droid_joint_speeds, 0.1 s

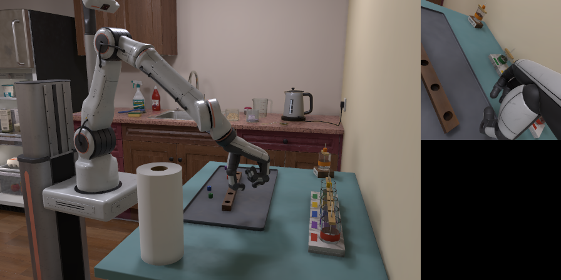R joints 8 14 111 39 46 -101, 631 46 84, 5 1 -100, 71 70 4, 11, tips 24 43 155, 25 90 156, 9 61 105, -14 57 94, -30 56 84. Torso joints 484. Base. Camera 938 -971 486, -39 89 -22, 92 40 0

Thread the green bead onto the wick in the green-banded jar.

[-0.11, -0.29, 0.54, 0.04, 0.23, -0.71, 0.92, 0.000, 0.000, 0.000, 0.000, 0.000, 0.000, 0.000, 0.000, 0.000, 0.000, 0.000, 0.000, 0.000, 0.000, 0.000, 0.000, 0.000, 0.000, 0.00]
